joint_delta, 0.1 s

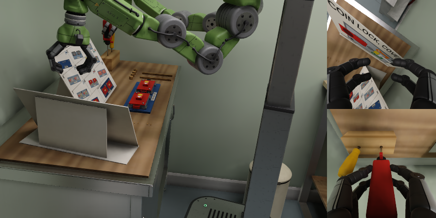R joints 7 57 16 45 154 110 37, 798 -245 204, 47 10 -88, -22 97 -1, 35, tips 18 -25 146, 18 25 146, -18 25 146, -18 -25 146. L joints 39 40 71 10 119 149 -59, 522 558 265, 11 9 -99, 75 65 14, 45, tips 18 31 131, 18 -30 131, -18 -30 131, -18 29 130. Torso joints 737. Base. Camera -54 1448 621, 26 -87 -41, -95 -32 6

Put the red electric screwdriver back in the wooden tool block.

R500486493507510480508485t500535484i499454474m499453473r499548469 L500499501500500500500499t500499500i500500500m500501499r500500500 B500500500
